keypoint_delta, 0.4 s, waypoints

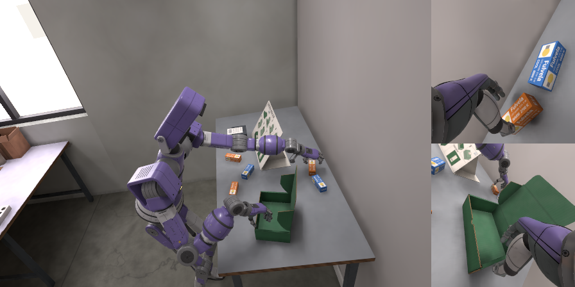R 21 1097 863, 11 99 -8, 85 -5 52, 48, tips 15 15 124, 21 78 125, 4 78 125, -12 80 122. L 389 1158 1297, 19 91 37, -96 10 25, 61, tips 15 -9 124, 21 -85 125, 4 -85 125, -13 -85 121. Base. Camera 1226, -10 58 81, 98 17 0

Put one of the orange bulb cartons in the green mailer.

R500501499496499498504499503t500500500i500500500m500500500 L499538502498500503506500497t500500500i500500500m500500500r500500500 B500500500
